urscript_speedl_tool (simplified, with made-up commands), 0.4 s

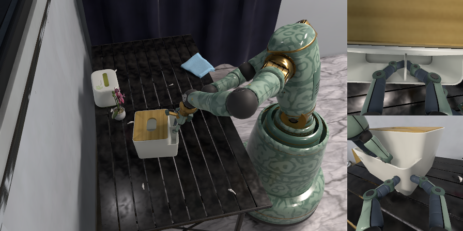R 6 911 895, -76 24 -60, -62 0 79, 13, tips 0 -12 95, 0 12 96. L -7 913 835, -38 92 0, 0 0 100, 0, tips 0 4 94, 0 -3 94. Camera 1516, -1 71 71, 100 1 0

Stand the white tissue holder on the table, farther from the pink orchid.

right: speedl(in_tool([-0.049, -0.184, 0.009, 0.22, -0.01, -0.05]), a=5)
right: rq_move(255)
right: set_thumb([0.000, 0.000, 0.000])
right: set_index([0.000, 0.000, 0.000])
left: speedl(in_tool([-0.139, -0.145, -0.007, 0.08, 0.00, -0.22]), a=5)
left: rq_move(255)
left: set_thumb([0.000, 0.000, 0.000])
left: set_index([0.000, 0.000, -0.003])
